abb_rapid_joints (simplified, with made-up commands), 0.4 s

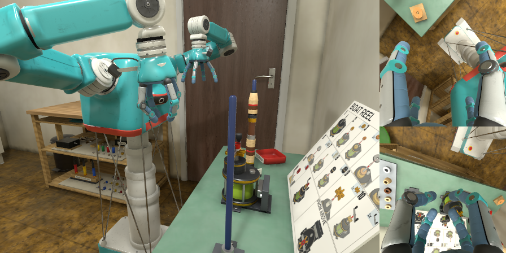R joints 29 99 -3 120 -66 95 158, 340 -401 264, 6 14 -99, 47 87 15, 33, tips 0 -23 123, 23 0 123, 0 23 123, -23 0 123. L joints 105 44 -56 124 -62 98 17, 274 84 307, 0 0 -100, 0 -100 0, 126, tips 0 73 123, 73 0 123, 0 -73 123, -73 0 123. Torso joints 369. Base. Camera 560 -841 372, -33 91 -27, 94 33 -2
T_ROB_R: MoveAbsJ [28.5,99.1,-2.9,120.4,-66.4,95.3,158.0], v10, fine, tool0;
T_ROB_R: g_MoveTo 32.6;
T_ROB_R: Set_thumb [0.0,-23.2,123.0];
T_ROB_R: Set_index [22.7,0.0,123.4];
T_ROB_R: Set_middle [0.0,22.7,123.4];
T_ROB_R: Set_ring [-22.7,0.0,123.4];
T_ROB_L: MoveAbsJ [104.8,43.8,-55.7,123.9,-62.0,98.4,17.4], v10, fine, tool0;
T_ROB_L: g_MoveTo 126.1;
T_ROB_L: Set_thumb [0.0,72.7,123.1];
T_ROB_L: Set_index [72.8,0.0,123.1];
T_ROB_L: Set_middle [0.0,-72.8,123.1];
T_ROB_L: Set_ring [-72.8,0.0,123.1];
Set_torso [368.9];
Set_base [0.0,0.0,0.0];

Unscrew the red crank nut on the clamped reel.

T_ROB_R: MoveAbsJ [47.6,92.2,-21.0,120.0,-68.7,97.9,160.0], v200, fine, tool0;
T_ROB_R: g_MoveTo 32.7;
T_ROB_R: Set_thumb [0.0,-23.3,123.3];
T_ROB_R: Set_index [23.0,0.0,123.6];
T_ROB_R: Set_middle [0.0,23.0,123.6];
T_ROB_R: Set_ring [-23.0,0.0,123.6];
T_ROB_L: MoveAbsJ [104.9,43.9,-55.6,123.7,-61.8,98.6,17.3], v10, fine, tool0;
Set_torso [368.0];
